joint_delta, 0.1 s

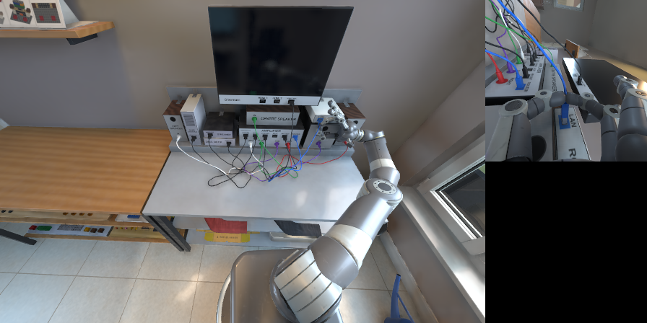R joints 61 90 80 35 -30 130 -141, 681 -260 242, 23 96 18, -6 -17 98, 0, tips 0 -13 159, 30 95 176, 0 8 160, -30 105 172. Torso joints 604. Base. Camera 19 153 713, 68 -3 -74, -4 -100 0

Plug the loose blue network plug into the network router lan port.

R486502499477493514493501t500514491i500500500m500479486r500503498
